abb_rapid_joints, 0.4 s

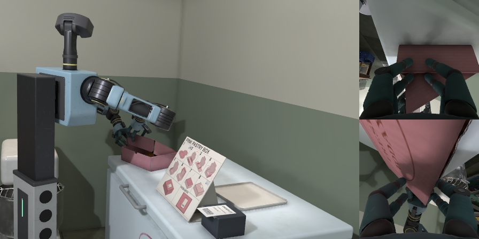R joints 65 33 -81 107 62 -53 -111, 471 46 148, 27 56 -78, -94 0 -33, 48, tips 19 -32 131, 19 32 131, -19 32 131, -19 -32 131. L joints 70 52 -98 87 129 -47 -172, 481 128 76, 0 -72 -70, 100 0 0, 23, tips 18 20 131, 19 -20 131, -19 -19 131, -19 20 131. Torso joints 801. Base. Camera -828 -1597 612, 69 70 -17, 72 -69 6
T_ROB_R: MoveAbsJ [64.5,32.7,-80.8,107.1,61.7,-53.3,-111.2], vmax, fine, tool0;
T_ROB_R: g_MoveTo 47.9;
T_ROB_R: Set_thumb [18.9,-32.3,131.0];
T_ROB_R: Set_index [18.6,31.8,131.4];
T_ROB_R: Set_middle [-18.6,32.4,131.0];
T_ROB_R: Set_ring [-18.6,-32.2,130.7];
T_ROB_L: MoveAbsJ [70.4,52.0,-97.9,87.2,128.9,-46.6,-171.6], vmax, fine, tool0;
T_ROB_L: g_MoveTo 23.0;
T_ROB_L: Set_thumb [18.5,19.6,130.8];
T_ROB_L: Set_index [18.6,-19.6,130.8];
T_ROB_L: Set_middle [-18.6,-19.1,131.1];
T_ROB_L: Set_ring [-18.6,19.6,131.1];
Set_torso [801.3];
Set_base [0.0,0.0,0.0];

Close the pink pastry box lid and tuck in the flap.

T_ROB_R: MoveAbsJ [59.1,34.7,-84.1,112.9,41.2,-49.4,-103.8], vmax, fine, tool0;
T_ROB_R: g_MoveTo 32.3;
T_ROB_R: Set_thumb [18.5,-33.0,131.0];
T_ROB_R: Set_index [18.6,23.9,129.9];
T_ROB_R: Set_middle [-18.6,32.8,131.1];
T_ROB_R: Set_ring [-18.6,-31.8,130.4];
T_ROB_L: MoveAbsJ [70.4,51.3,-98.6,86.9,128.1,-46.0,-171.0], vmax, fine, tool0;
T_ROB_L: g_MoveTo 23.6;
T_ROB_L: Set_middle [-18.6,-22.3,132.5];
T_ROB_L: Set_ring [-18.6,20.1,131.8];
Set_base [-0.1,-0.1,0.0];
